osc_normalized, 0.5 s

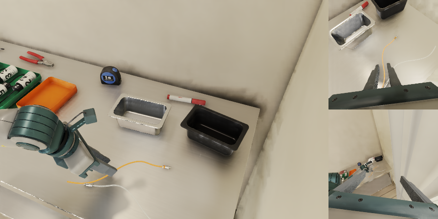R 375 56 625, 20 76 -62, 83 -46 -31, 128. L 263 621 40, 22 36 -91, 86 -51 0, 28. Camera 563 323 650, -28 64 -71, 92 39 -2

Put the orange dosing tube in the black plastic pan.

[0.000, 0.000, 0.000, 0.000, 0.000, 0.000, -1.00, -0.003, -0.005, -0.067, -0.002, 0.004, 0.014, 0.65]
